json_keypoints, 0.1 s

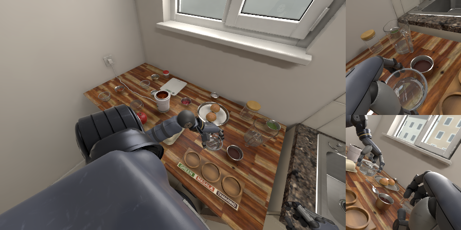R 389 -158 172, 19 63 -76, 42 64 64, 11, tips 18 28 106, 17 65 108, 7 43 74, -10 40 66, -21 39 59. L 410 154 136, 4 -34 -94, -97 20 -11, 80, tips 15 -1 124, 24 -97 125, 6 -94 125, -10 -43 56, -22 -42 51. Base. Head 54 51. Camera 96 62 669, 38 51 -77, 80 -59 0
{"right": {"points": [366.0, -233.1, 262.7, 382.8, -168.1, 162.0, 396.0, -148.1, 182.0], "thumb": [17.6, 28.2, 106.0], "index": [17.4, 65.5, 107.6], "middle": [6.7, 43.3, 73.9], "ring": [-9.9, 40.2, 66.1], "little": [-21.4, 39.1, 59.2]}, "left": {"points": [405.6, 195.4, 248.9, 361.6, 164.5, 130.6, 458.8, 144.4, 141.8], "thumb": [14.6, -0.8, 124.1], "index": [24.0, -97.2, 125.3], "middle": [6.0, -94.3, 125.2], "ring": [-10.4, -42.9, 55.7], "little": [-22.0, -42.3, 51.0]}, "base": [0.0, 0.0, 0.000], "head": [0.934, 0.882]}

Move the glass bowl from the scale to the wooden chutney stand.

{"right": {"points": [365.9, -233.2, 262.7, 382.6, -168.2, 162.0, 395.9, -148.1, 182.1], "thumb": [17.7, 28.1, 106.0], "index": [17.4, 65.4, 107.5], "middle": [6.7, 43.3, 74.0], "ring": [-9.9, 40.2, 65.6], "little": [-21.2, 39.0, 58.7]}, "left": {"points": [379.7, 154.5, 233.8, 339.1, 126.9, 116.3, 419.5, 99.8, 125.9], "thumb": [15.9, -20.8, 124.2], "index": [23.1, -82.6, 126.1], "middle": [6.0, -87.7, 124.8], "ring": [-10.7, -42.4, 56.1], "little": [-21.4, -41.5, 51.8]}, "base": [0.1, 0.0, 0.000]}
